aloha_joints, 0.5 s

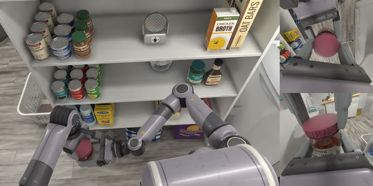R joints 81 26 -98 117 -5 -47 -89, 475 63 1091, 70 69 -19, 70 -71 -2, 79. L joints 111 14 -92 75 -71 98 -100, 472 61 1155, -1 0 -100, -31 95 1, 75. Torso joints 436. Camera 99 144 1895, 41 -44 -80, -75 -67 -1
[1.931, 0.245, -1.611, 1.318, -1.235, 1.710, -1.737, 0.80, 1.416, 0.462, -1.718, 2.048, -0.085, -0.822, -1.556, 0.84, 0.436]

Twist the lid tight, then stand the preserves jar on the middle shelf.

[1.920, 0.255, -1.602, 1.322, -1.241, 1.706, -1.983, 0.69, 1.414, 0.474, -1.717, 2.043, -0.095, -0.779, -1.551, 0.71, 0.438]
